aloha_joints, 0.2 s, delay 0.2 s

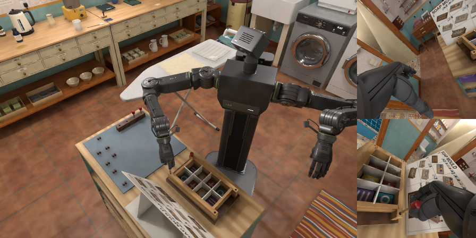R joints 74 65 -75 108 80 -53 6, 534 -234 983, 2 2 -100, 80 60 3, 13, tips 13 27 104, 20 51 105, 5 54 105, -9 36 47, -18 35 43. L joints 148 90 -124 130 81 -80 40, 418 343 1117, 0 0 -100, -100 0 0, 81, tips 13 10 103, 18 -89 104, 3 -90 105, -11 -90 102, -24 -88 86. Torso joints 726. Base. Camera 1139 77 1936, -66 -29 -70, -38 93 -2
[2.584, 1.573, -2.169, 2.261, 1.420, -1.394, 0.702, 1.00, 0.013, 0.010, 0.103, 0.018, -0.089, 0.104, 0.003, -0.090, 0.105, -0.011, -0.090, 0.102, -0.024, -0.088, 0.086, 1.292, 1.138, -1.315, 1.880, 1.394, -0.933, 0.104, 0.16, 0.013, 0.027, 0.104, 0.020, 0.051, 0.105, 0.005, 0.054, 0.105, -0.009, 0.036, 0.047, -0.018, 0.035, 0.043, 0.726, 0.000, 0.000, 0.000]

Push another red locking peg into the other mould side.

[2.583, 1.573, -2.169, 2.261, 1.420, -1.394, 0.702, 1.00, 0.013, 0.010, 0.103, 0.018, -0.089, 0.104, 0.003, -0.090, 0.105, -0.011, -0.090, 0.102, -0.024, -0.088, 0.086, 1.279, 1.139, -1.319, 1.880, 1.385, -0.920, 0.103, 0.00, 0.013, 0.035, 0.102, 0.020, 0.049, 0.104, 0.006, 0.048, 0.102, -0.009, 0.037, 0.047, -0.018, 0.035, 0.043, 0.726, 0.000, 0.000, -0.001]
